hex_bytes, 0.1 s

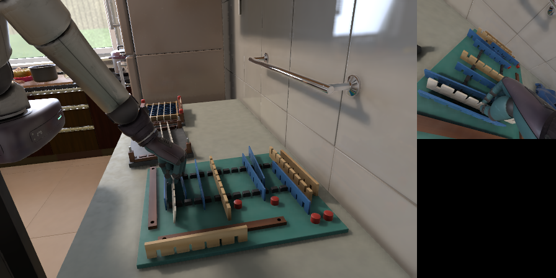R -122 384 618, -8 100 -2, 100 8 1, 0, tips 15 39 125, 17 53 126, 6 45 64, -9 41 58, -20 41 55. Base. Camera 437, -3 40 92, 100 6 0

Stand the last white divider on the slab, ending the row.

8297DC709800800800FFF800800800800800800800800800800800800800800800800800800
